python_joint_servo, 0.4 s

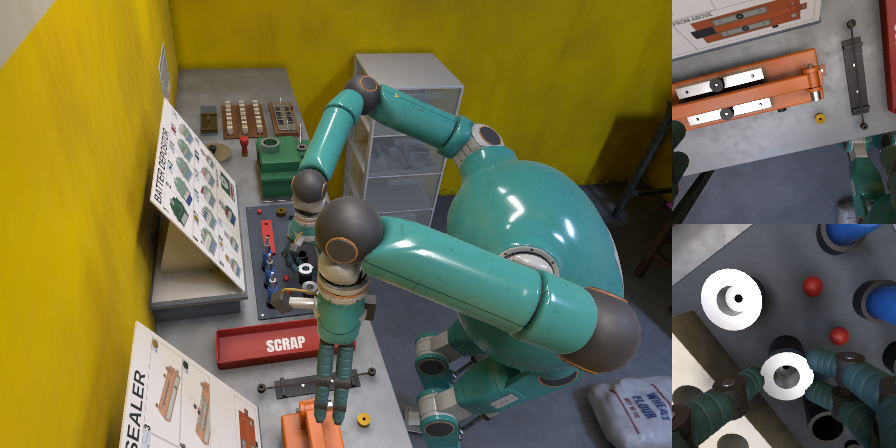R joints 137 36 -101 92 113 -71 91, 480 31 51, 0 -1 -100, 97 -24 0, 26, tips 0 -21 145, 12 23 147, -12 21 146. L joints 40 132 1 87 -51 104 -81, 394 464 301, 0 0 -100, 0 -100 0, 126, tips 0 75 145, 12 -74 147, -12 -74 147. Torso joints 379. Base. Camera 397 858 862, 2 -78 -63, -99 -8 7
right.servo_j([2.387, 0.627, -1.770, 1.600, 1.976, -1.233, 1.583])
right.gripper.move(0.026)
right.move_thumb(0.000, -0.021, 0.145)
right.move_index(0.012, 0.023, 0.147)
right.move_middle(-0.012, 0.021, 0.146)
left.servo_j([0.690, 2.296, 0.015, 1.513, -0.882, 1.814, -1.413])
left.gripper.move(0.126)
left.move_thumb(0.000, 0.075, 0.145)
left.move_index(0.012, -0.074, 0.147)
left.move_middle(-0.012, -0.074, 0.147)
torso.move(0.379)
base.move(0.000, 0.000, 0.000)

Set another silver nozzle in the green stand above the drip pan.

right.servo_j([2.408, 0.639, -1.749, 1.594, 1.997, -1.267, 1.574])
right.gripper.move(0.011)
right.move_thumb(0.000, -0.011, 0.142)
right.move_index(0.012, 0.014, 0.145)
right.move_middle(-0.012, 0.014, 0.145)
left.servo_j([0.692, 2.295, 0.014, 1.514, -0.882, 1.814, -1.413])
